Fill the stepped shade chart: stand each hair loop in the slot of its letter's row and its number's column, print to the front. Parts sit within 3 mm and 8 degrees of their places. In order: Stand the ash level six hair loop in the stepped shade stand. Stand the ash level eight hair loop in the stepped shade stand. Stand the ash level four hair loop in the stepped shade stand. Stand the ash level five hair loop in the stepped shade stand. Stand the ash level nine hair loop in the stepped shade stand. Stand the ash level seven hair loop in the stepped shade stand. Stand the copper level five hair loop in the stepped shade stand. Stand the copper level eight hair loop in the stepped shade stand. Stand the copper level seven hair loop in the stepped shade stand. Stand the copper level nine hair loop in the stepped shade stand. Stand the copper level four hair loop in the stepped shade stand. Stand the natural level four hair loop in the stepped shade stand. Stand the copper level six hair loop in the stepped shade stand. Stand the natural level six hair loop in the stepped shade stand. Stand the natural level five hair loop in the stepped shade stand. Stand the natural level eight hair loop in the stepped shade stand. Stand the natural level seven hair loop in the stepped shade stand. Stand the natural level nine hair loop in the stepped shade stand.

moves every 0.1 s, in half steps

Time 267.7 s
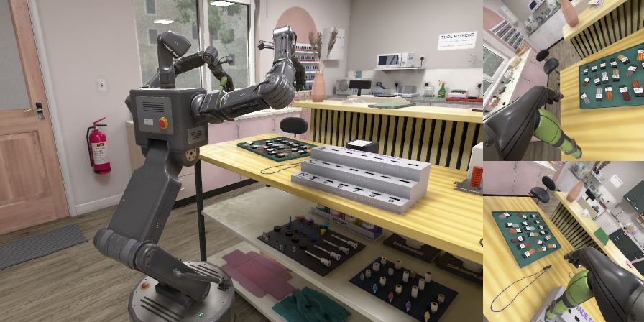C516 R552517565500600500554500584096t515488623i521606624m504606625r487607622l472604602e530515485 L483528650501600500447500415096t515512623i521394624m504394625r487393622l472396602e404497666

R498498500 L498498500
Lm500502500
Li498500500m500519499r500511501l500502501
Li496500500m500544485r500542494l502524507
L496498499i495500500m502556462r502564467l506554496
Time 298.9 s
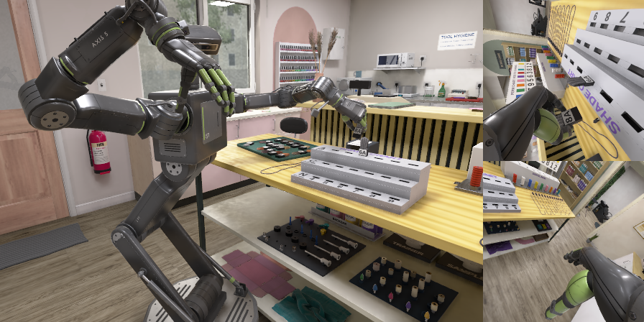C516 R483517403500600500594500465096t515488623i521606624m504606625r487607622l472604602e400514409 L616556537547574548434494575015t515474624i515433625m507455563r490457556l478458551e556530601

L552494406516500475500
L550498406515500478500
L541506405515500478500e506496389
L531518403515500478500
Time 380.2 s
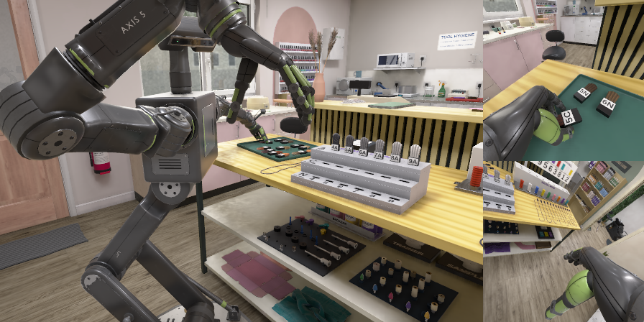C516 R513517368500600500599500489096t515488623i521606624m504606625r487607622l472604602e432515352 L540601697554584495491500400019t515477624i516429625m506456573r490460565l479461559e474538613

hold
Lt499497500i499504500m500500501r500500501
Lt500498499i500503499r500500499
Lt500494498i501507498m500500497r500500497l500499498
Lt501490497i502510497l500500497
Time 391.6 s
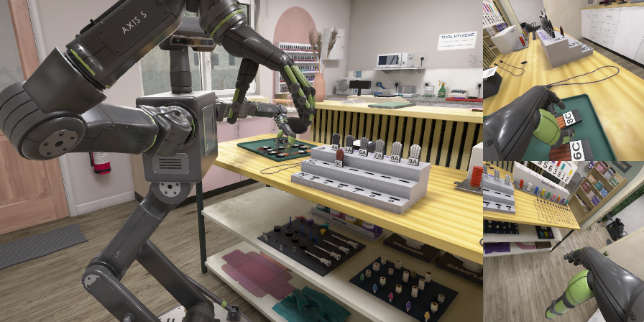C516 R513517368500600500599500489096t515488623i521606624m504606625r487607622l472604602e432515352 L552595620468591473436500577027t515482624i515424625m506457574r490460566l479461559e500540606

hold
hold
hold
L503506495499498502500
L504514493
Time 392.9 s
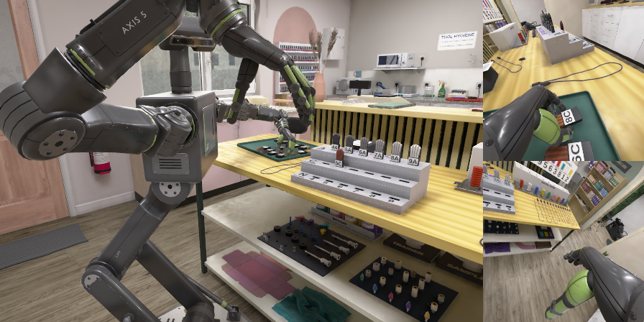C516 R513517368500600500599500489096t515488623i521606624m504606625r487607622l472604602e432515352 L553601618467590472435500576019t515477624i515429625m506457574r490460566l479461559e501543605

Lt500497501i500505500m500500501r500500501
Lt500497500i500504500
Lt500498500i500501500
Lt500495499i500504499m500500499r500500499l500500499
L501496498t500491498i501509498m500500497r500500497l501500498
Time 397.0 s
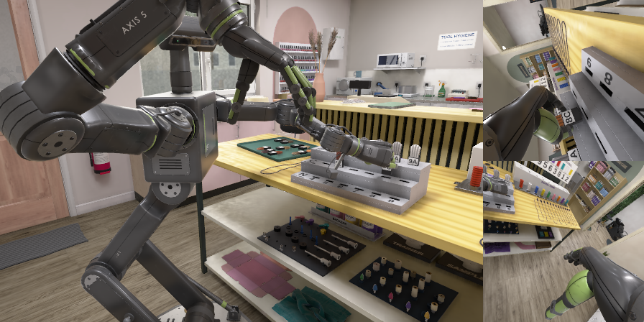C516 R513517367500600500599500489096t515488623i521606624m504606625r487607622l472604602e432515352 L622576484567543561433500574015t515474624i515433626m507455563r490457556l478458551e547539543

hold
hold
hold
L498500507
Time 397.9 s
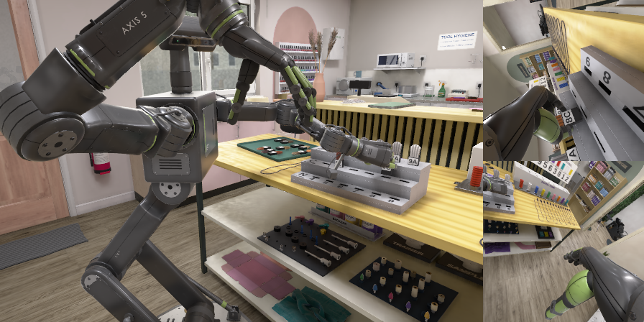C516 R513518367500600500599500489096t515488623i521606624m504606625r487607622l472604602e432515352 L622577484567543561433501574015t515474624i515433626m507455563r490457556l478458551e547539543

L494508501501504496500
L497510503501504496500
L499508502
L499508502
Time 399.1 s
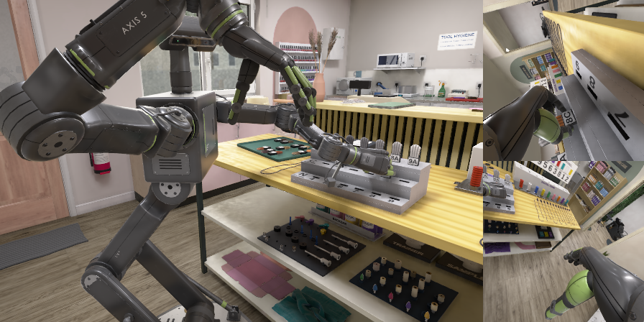C516 R513518367500600500599500489096t515488623i521606624m504606625r487607622l472604602e432515352 L622582484569541559434502575016t516475624i515434626m507455563r490457556l478458551e546543544

hold
Lt501495499i501505499
Lt500501500i500499500
Lt500502500i500498500
Lt500504500i500496500
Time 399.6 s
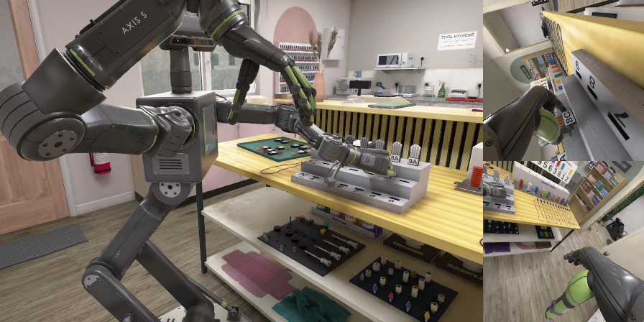C516 R513518367500600500599500489096t515488623i521606624m504606625r487607622l472604602e432515352 L622582484569541559434502575018t516477624i515432626m507455563r490457556l478458551e546543544

Lt500505500i500493500m500501503r500501502l500501501
Lt500504500i500495500m500502507r500503504l501503503
Lt499501500m500502507r500502506l500502505
Lm500501507r500501504l500501503
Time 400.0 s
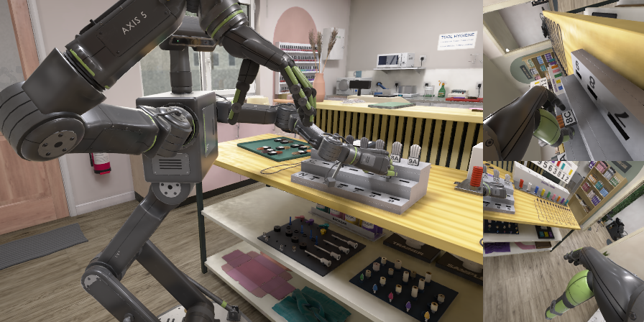C516 R513518367500600500599500489096t515488623i521606624m504606625r487607622l472604602e432515352 L622582484569541559434502575024t515481624i515426626m507457569r490460560l479461554e546543544

L489490499498498499500m500500505r500500502l500500502
L478476493495496497500r500500502l501500502
L468454496488492493500
L461436510481486489500r500500502e501484510
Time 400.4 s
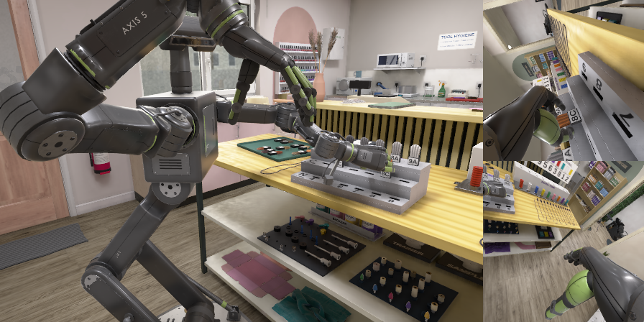C516 R513518367500600500599500489096t515488623i521606624m504606625r487607622l472604602e432515352 L618577483569542559432507573024t515480624i515426626m507457573r490460563l479461557e547542544

L459428527476480486500m500500501r500500502l500500502e499480521
L463428541473478484500t500501500r500500502e497484528
L466432554471478485500t500503500i500498500r500500502l500500502e494488539
L470440568471478485500e490490548
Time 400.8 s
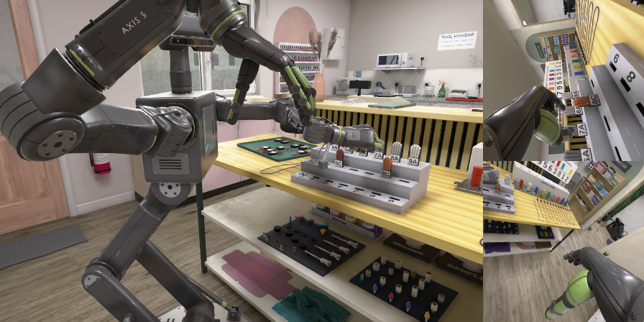C516 R513517367500600500599500489096t515488623i521606624m504606625r487607622l472604602e432515352 L609562491565546561424529559025t515481624i515426626m507457574r490460565l479461559e546538551

L471450580473478484500i500498500e486490557
L471456586474478486500
L472460592474478486500
L473464596474478486500
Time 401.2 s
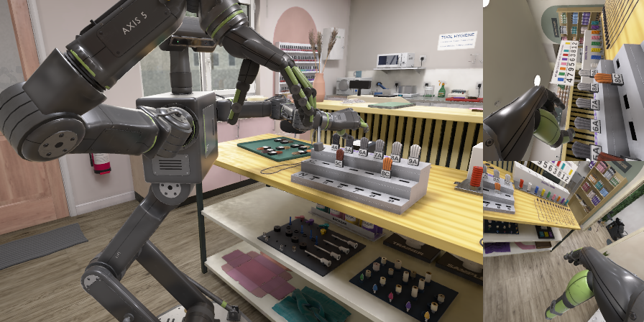C516 R513518367500600500599500489096t515488623i521606624m504606625r487607622l472604602e432515352 L603553509561552560421548538027t515483624i515424626m507457574r490460566l479461560e541537565

L474472598472476487500
L472474600472476489500e463502565
L473478602474476488500e458496569
L471482605474476488500e453496566
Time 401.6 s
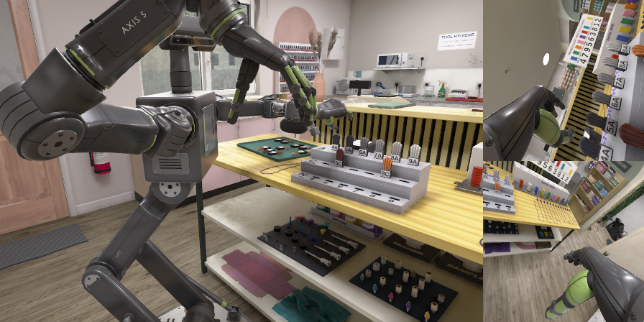C516 R513517367500600500599500489096t515488623i521606624m504606625r487607622l472604602e432515352 L597547531556559559422562512028t515483624i515424626m507457574r490460566l479461560e533538580

L469488605474476488500
L467494606474476488500
L463502605472476489500
L461508603472476489500
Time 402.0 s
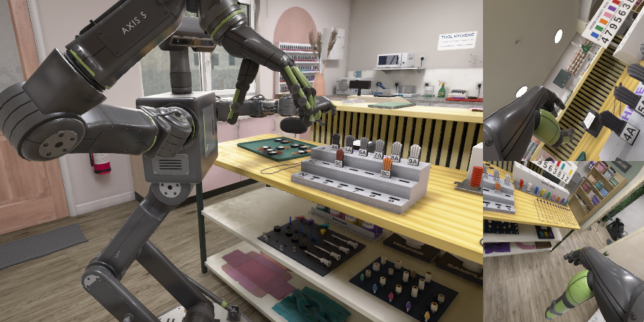C516 R513517367500600500599500489096t515488623i521606624m504606625r487607622l472604602e432515352 L589547553551566555428568485028t515483624i515424626m507457574r490460566l479461560e519539595

L461512603474476488500
L460516601474476488500e418490552
L460522599475476490500
L457526596475474490500
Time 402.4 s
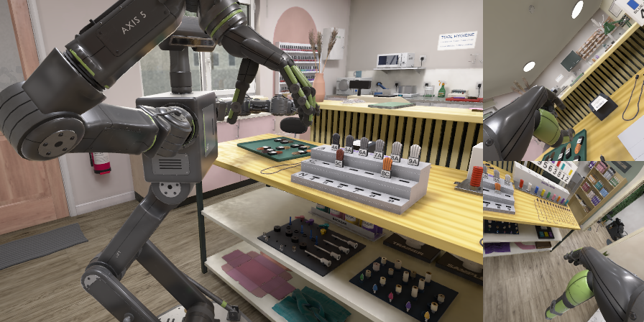C516 R513517367500600500599500489096t515488623i521606624m504606625r487607622l472604602e432515352 L581550573549571551438569463028t515483624i515424626m507457574r490460566l479461560e501538606

L456530594475474490500
L458530592474474488500
L457532590474474488500
L457536588475474490500
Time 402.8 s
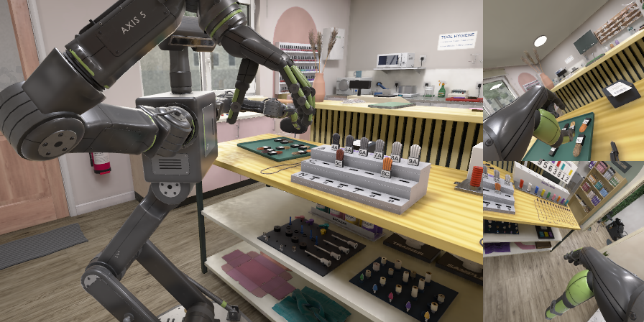C516 R513517367500600500599500489096t515488623i521606624m504606625r487607622l472604602e432515352 L570558596546577545456563436028t515483624i515424626m507457574r490460566l479461560e482534612

L457538583475474490500
L457538581475474490500
L459536581475474490500
L460536578477474490500
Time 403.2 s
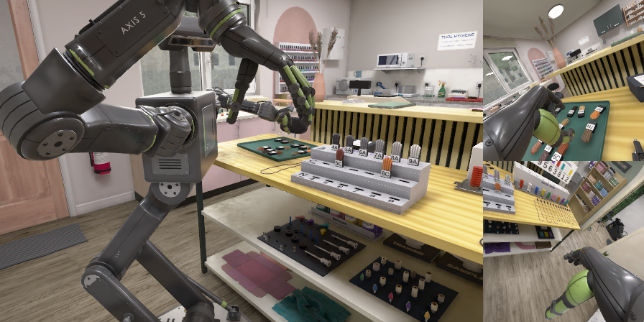C516 R513517367500600500599500489096t515488623i521606624m504606625r487607622l472604602e432515352 L560566614544581538475552418028t515483624i515424626m507457574r490460566l479461560e467529613

L462536576476474488500e450490498
L461536574476474488500
L463534572477472490500
L462536570477472490500
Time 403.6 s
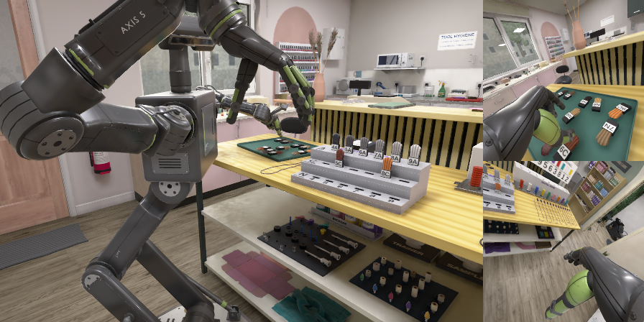C516 R513517368500600500599500489096t515488623i521606624m504606625r487607622l472604602e432515352 L551575630544583532498537407028t515483624i515424626m507457574r490460566l479461560e458526612

L464534567477474490500
L464532567477472490500
L465532565478472487500
L467532562478472487500
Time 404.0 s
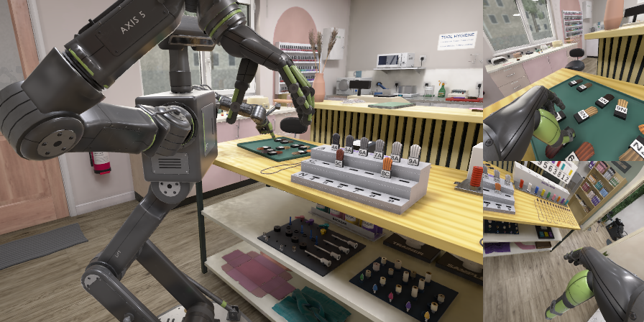C516 R513517368500600500599500489096t515488623i521606624m504606625r487607622l472604602e432515352 L543581643546584527518522404028t515483624i515424626m507457574r490460566l479461560e452526611

L467534558479472489500
L466536554479472489500
L472538542483478490500
L482538525490486494500
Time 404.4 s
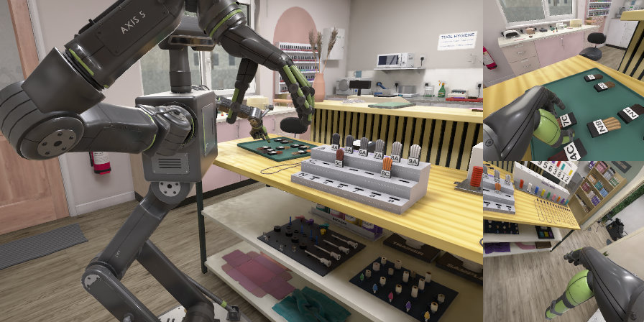C516 R513517368500600500599500489096t515488623i521606624m504606625r487607622l472604602e432515352 L535591657549584523540502408028t515483624i515424626m507457574r490460566l479461560e451526611

L492528510495494497500
hold
hold
hold
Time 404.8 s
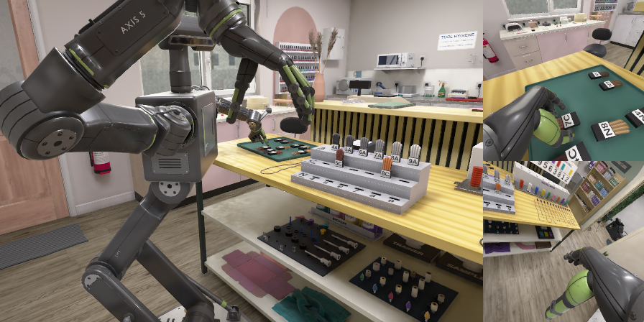C516 R513517368500600500599500489096t515488623i521606624m504606625r487607622l472604602e432515352 L534595658550584522542499409028t515483624i515424626m507457574r490460566l479461560e451526611

hold
hold
L503500497
L505500495
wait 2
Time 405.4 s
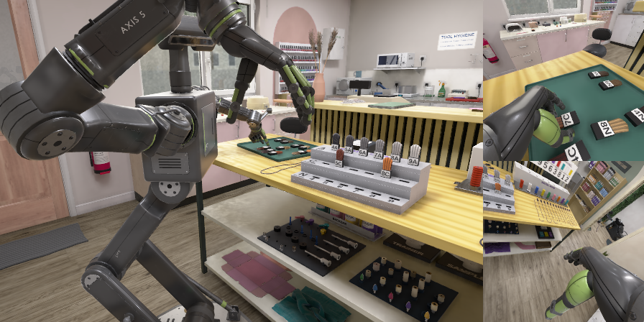C516 R513517368500600500599500489096t515488623i521606624m504606625r487607622l472604602e432515352 L534595658550584523542499409028t515483624i515424626m507457574r490460566l479461560e451526611

hold
L499504504500498502500
L496512507
L497520505
L500522502
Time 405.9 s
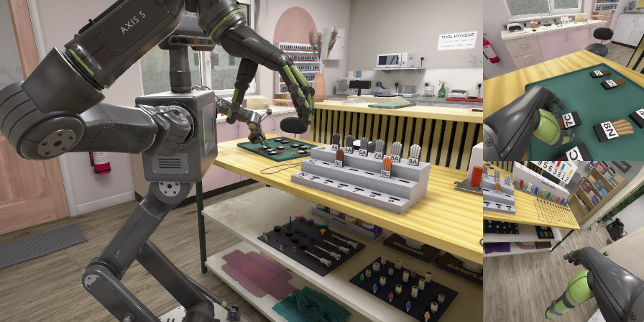C516 R513517368500600500599500489096t515488623i521606624m504606625r487607622l472604602e432515352 L533597659549584523543500410028t515483624i515424626m507457574r490460566l479461560e452527611

L502516500
L501510498t500493500i500507500
L502504500t500497500i500503500
L502502500t501492499i501508499m500500498r500500499l500500499
